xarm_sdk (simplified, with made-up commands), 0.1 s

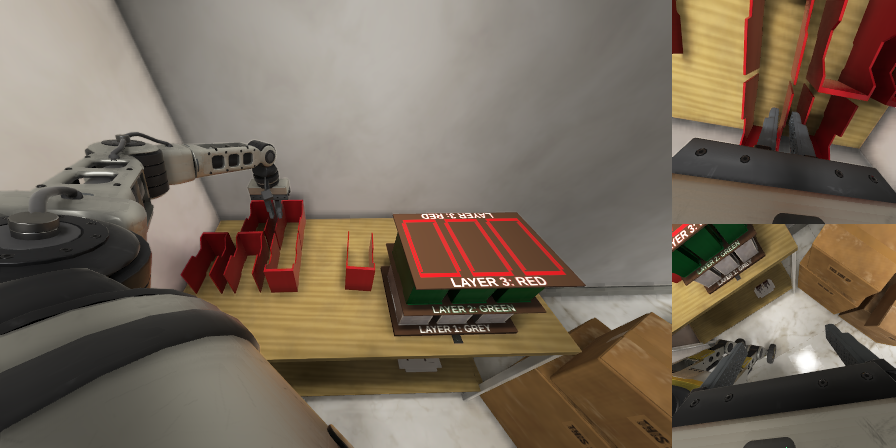R 267 -361 405, 37 14 -92, 36 -93 0, 110. L 425 551 159, 1 -1 -100, -61 79 -1, 17. Base. Head 38 43. Camera 105 51 636, 58 45 -68, 62 -79 0
right.set_servo_cartesian([266.8, -361.5, 404.9, -179.9, -23.1, 20.9])
right.set_gripper_position(850)
left.set_servo_cartesian([424.6, 550.8, 158.8, -179.5, 0.0, -142.2])
left.set_gripper_position(128)
base.move(0.0, 0.0, 0.0)
head.move(38.1, 43.0)

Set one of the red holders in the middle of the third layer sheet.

right.set_servo_cartesian([266.6, -361.7, 404.9, -179.9, -23.0, 20.9])
left.set_servo_cartesian([424.3, 554.2, 150.8, -180.0, 0.5, -142.4])
